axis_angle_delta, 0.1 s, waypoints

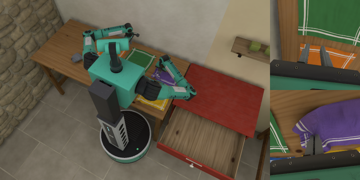R 527 -113 852, 0 14 -99, -1 -99 -14, 2. L 646 293 921, 1 -1 -100, -100 -5 -1, 28. Base. Camera -536 -533 2385, 43 29 -85, 51 -86 -4

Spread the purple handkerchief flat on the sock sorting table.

right position: 0.0 0.3 -0.4; rotation: -1.00 0.00 0.05 0.3; gripper: 0.0
left position: 0.0 0.1 0.0; rotation: -0.27 -0.73 0.63 0.2
base: 0.0 0.0 0.0
